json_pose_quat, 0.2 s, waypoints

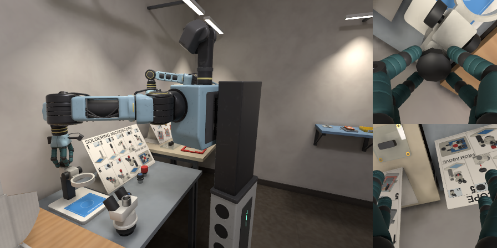R 564 -159 377, 0 0 -100, 0 100 0, 112, tips 19 -66 131, 19 66 131, -19 66 131, -19 -66 131. L 549 382 196, 1 0 -100, -79 62 -1, 28, tips 19 21 131, 19 -23 132, -19 -22 131, -19 22 131. Base. Camera -373 651 559, 61 -76 -22, -78 -63 1
{"right": {"position": [0.564, -0.159, 0.377], "rotation": [0.001, 0.000, -1.000, 0.001], "gripper": 0.112, "thumb": [0.019, -0.066, 0.131], "index": [0.019, 0.066, 0.131], "middle": [-0.019, 0.066, 0.131], "ring": [-0.019, -0.066, 0.131]}, "left": {"position": [0.549, 0.382, 0.196], "rotation": [0.005, -0.438, 0.899, -0.005], "gripper": 0.028, "thumb": [0.019, 0.021, 0.131], "index": [0.019, -0.023, 0.132], "middle": [-0.019, -0.022, 0.131], "ring": [-0.019, 0.022, 0.131]}, "base": [0.000, 0.000, 0.000]}

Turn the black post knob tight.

{"left": {"rotation": [0.005, -0.411, 0.912, -0.005], "gripper": 0.010, "thumb": [0.019, 0.020, 0.130], "index": [0.019, -0.018, 0.130], "middle": [-0.019, -0.018, 0.130], "ring": [-0.019, 0.019, 0.130]}}
